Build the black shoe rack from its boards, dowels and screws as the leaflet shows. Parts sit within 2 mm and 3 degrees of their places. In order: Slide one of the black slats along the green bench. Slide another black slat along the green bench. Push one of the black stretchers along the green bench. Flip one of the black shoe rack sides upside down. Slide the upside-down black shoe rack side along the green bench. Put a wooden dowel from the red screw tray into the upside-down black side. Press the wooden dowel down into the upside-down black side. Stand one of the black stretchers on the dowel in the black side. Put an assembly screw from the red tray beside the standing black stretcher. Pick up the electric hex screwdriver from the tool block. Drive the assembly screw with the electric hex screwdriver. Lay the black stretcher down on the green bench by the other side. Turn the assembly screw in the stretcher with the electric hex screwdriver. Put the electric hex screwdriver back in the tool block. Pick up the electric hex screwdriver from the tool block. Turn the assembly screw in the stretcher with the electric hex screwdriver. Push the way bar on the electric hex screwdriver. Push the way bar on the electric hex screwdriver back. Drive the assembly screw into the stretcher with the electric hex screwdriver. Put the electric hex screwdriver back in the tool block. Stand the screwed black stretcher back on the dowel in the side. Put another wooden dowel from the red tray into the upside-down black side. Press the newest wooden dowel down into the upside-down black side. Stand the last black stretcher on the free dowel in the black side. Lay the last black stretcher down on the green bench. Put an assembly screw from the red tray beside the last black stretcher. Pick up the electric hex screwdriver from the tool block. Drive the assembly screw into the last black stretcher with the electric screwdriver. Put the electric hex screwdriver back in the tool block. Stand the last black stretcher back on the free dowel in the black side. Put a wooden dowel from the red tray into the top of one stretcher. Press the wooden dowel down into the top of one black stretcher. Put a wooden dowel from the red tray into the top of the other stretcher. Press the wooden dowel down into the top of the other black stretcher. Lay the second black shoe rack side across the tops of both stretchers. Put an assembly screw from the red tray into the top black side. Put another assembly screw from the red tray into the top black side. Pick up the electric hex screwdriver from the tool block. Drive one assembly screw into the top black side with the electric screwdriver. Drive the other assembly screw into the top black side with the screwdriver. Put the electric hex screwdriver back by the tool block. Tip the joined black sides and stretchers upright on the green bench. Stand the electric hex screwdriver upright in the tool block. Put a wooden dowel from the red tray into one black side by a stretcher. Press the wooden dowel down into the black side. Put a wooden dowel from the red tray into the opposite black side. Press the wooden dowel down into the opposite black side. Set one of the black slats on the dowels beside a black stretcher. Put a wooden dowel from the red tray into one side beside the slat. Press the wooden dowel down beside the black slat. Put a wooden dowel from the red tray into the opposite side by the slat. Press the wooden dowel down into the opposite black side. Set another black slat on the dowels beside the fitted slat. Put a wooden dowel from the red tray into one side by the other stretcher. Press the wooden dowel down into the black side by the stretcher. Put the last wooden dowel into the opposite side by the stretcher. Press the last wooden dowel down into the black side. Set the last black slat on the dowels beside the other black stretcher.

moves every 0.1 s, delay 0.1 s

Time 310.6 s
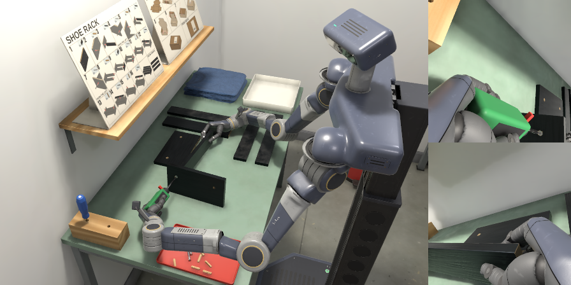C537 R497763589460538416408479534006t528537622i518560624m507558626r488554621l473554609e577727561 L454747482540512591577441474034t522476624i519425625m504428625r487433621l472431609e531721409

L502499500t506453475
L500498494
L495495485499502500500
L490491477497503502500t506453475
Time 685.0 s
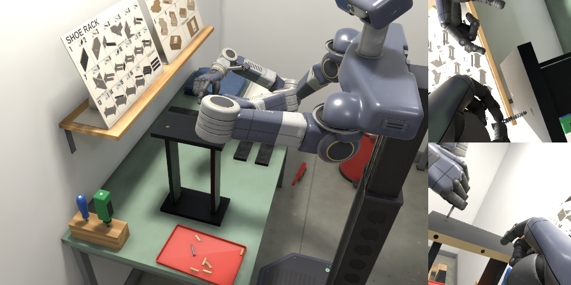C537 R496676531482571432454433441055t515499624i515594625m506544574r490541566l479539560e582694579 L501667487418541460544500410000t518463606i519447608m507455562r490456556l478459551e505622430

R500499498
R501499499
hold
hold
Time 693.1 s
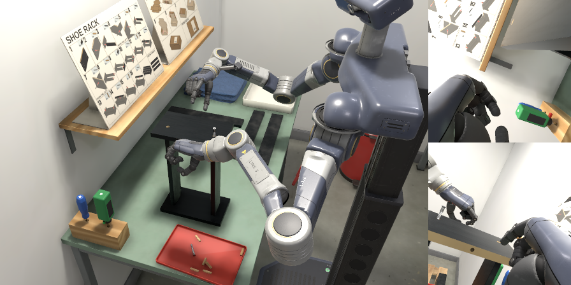C537 R490676532483571432456432441055t515499624i515594625m506544574r490541566l479539560e577690580 L472688457443581487568538438006t518468606i518438608m506457574r490460566l478461559e540654371

R498499501 L507539493512488491500e517537504
R497499501 L507540492512488491500e519534505
R497500502 L506540492512489491500
R497500502 L506540492512489491500
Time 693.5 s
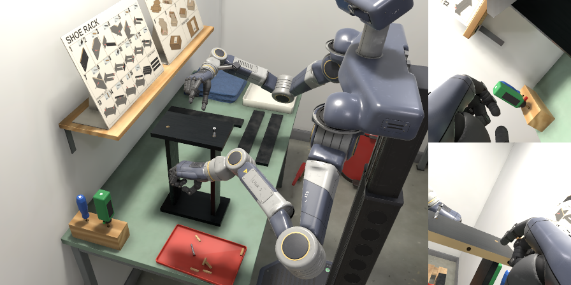C537 R488676532483571432456432441055t515499624i515594625m506544574r490541566l479539560e576689580 L475706454457590494583537458006t518468606i518438608m506457574r490460566l478461559e549670372

R498499502 L507540492511489491500e522524507
R498499501 L507540492511489491500e518517506
R498500501 L507540492512489492500e518516506
R497500501 L507540492512488492500
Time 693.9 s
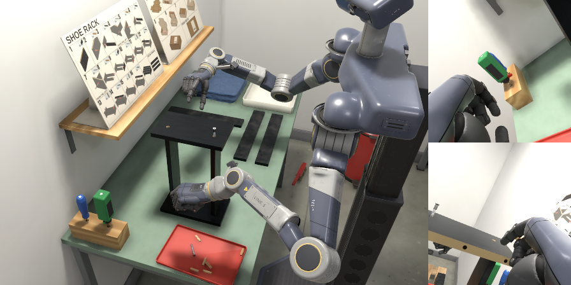C537 R487676533483571432456432441055t515499624i515594625m506544574r490541566l479539560e574688580 L478724451469595505593531479006t518468606i518438608m506457574r490460566l478461559e559681375

R497499502 L506540491512488491500
R497499502 L506541491512489491500
R497499501 L507541491512489491500
R497499501 L507540492512489491500e508508506
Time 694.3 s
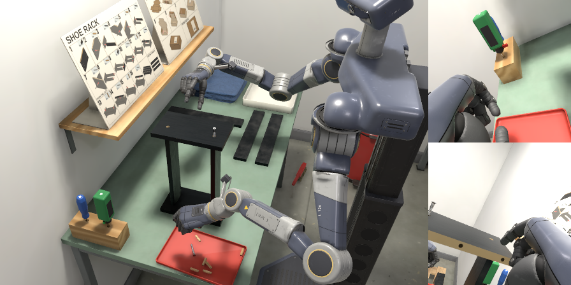C537 R485676534483571432456432441055t515499624i515594625m506544574r490541566l479539560e573687580 L481743448480596518598520501006t518468606i518438608m506457574r490460566l478461559e568689379

R498500502 L507539492511489491500e501503502
R498500501 L507536492510490492500e502505504
R498499501 L506531493509491494500e505507507
R499499501 L504523495507493495500e504506506
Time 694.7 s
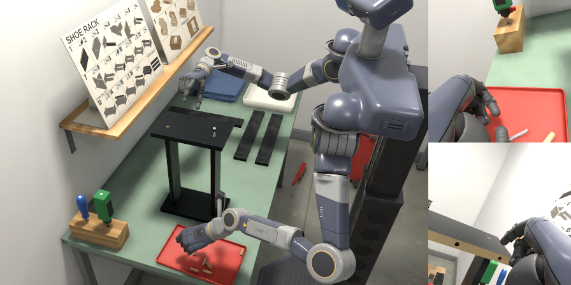C537 R483676534483571431456432441055t515499624i515594625m506544574r490541566l479539560e572686580 L484759445489594532598505519006t518468606i518438608m506457574r490460566l478461559e572692381

L503514497504496497500
L502506498
hold
L501499500500500500500
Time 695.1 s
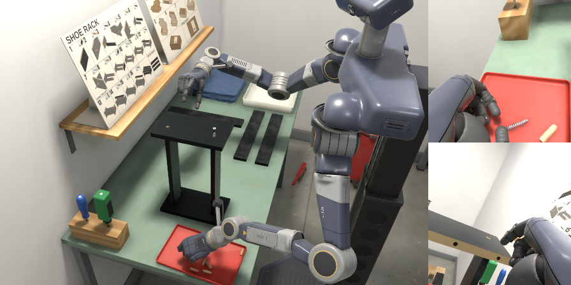C537 R483676535483571432456432441055t515499624i515594625m506544574r490541566l479539560e571686580 L485765444490593536597500525006t518468606i518438608m506457574r490460566l478461559e573694383

hold
hold
hold
R501499501
L501499501
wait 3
